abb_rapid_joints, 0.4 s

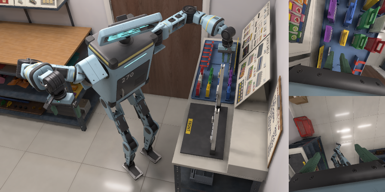R joints 60 128 -20 114 127 -103 62, 220 -508 435, 0 -1 -100, -82 -57 1, 110. L joints 105 97 -97 95 94 -78 -62, 340 612 136, 6 -8 -100, -86 -51 -1, 20. Torso joints 475. Base. Camera 1230 -805 1448, -57 43 -70, 68 73 -10
T_ROB_R: MoveAbsJ [60.3,127.8,-20.2,114.0,126.7,-102.9,62.5], vmax, fine, tool0;
T_ROB_R: g_MoveTo 110.0;
T_ROB_L: MoveAbsJ [104.8,97.0,-96.7,94.8,94.3,-77.8,-62.3], vmax, fine, tool0;
T_ROB_L: g_MoveTo 20.3;
Set_torso [474.7];
Set_base [0.0,0.0,0.0];

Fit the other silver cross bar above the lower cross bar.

T_ROB_R: MoveAbsJ [60.1,127.8,-20.2,114.0,126.7,-102.9,62.5], vmax, fine, tool0;
T_ROB_L: MoveAbsJ [100.9,96.0,-98.9,76.3,99.7,-73.7,-80.7], vmax, fine, tool0;
Set_base [-0.1,0.1,0.0];
